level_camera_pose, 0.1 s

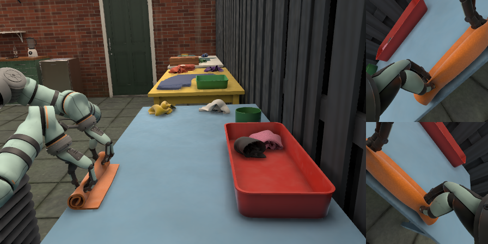R -291 383 710, -16 99 1, 99 16 -5, 9, tips 12 31 103, 18 50 105, 4 55 104. L -283 382 875, -16 99 1, -99 -16 5, 4, tips 14 -32 104, 18 -49 105, 4 -49 104. Base. Camera 425, -1 29 96, 100 4 0
R427596427484599501599516495009t500500500i500500500m500500500 L429596469484599501401484505004t500500500i500500500m500500500 B500500500

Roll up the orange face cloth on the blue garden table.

R429596427470595501595530495000t501507498i500494498 L431595469470595502405470504000t500492497i500506498m500502499
